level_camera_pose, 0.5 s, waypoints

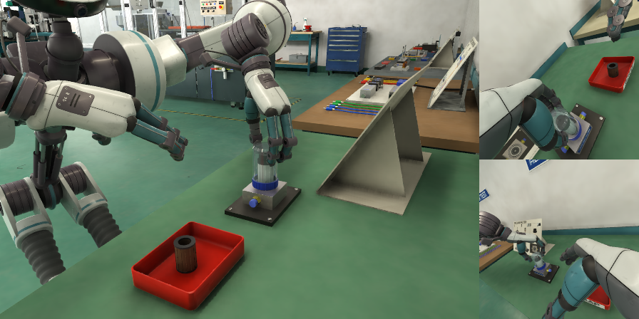R -172 191 573, 21 69 69, 96 0 -29, 119, tips 22 -14 152, 30 130 154, 6 130 154. L 52 269 723, 0 100 1, -51 -1 86, 46, tips 20 -24 153, 33 -92 155, 9 -90 155. Camera 393, -1 37 93, 100 2 0
R457548393521569569596500471119t500500500i500500500m500500500 L513567431500600501449499586046t500500500i500500500m500500500

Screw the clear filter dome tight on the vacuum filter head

Rt500501500m500499500 L513567430498600500519500598032t503486498i499509499m500507498
